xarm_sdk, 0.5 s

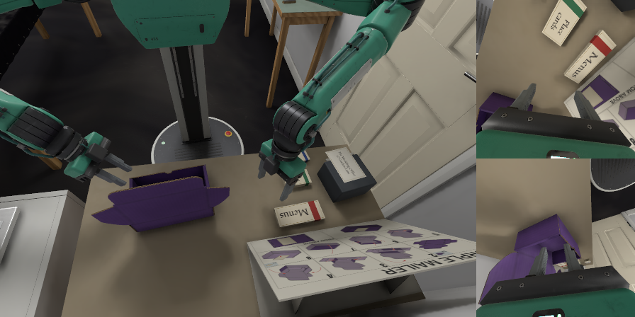R 519 -205 106, 20 57 -80, -95 31 -2, 34. L 624 185 103, 18 -13 -98, 91 41 12, 80. Base. Camera 887 5 670, -53 16 -83, 22 98 4
right.set_servo_cartesian([518.7, -204.6, 105.8, -178.7, 36.9, -107.3])
right.set_gripper_position(265)
left.set_servo_cartesian([624.1, 185.2, 102.8, 173.1, 10.8, 112.8])
left.set_gripper_position(615)
base.move(0.0, 0.0, 0.0)

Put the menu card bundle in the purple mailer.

right.set_servo_cartesian([505.3, -187.2, 82.1, -180.0, 35.6, -89.8])
left.set_servo_cartesian([675.4, 242.7, 87.5, 178.3, 2.2, 93.8])
base.move(0.0, -0.1, 0.0)
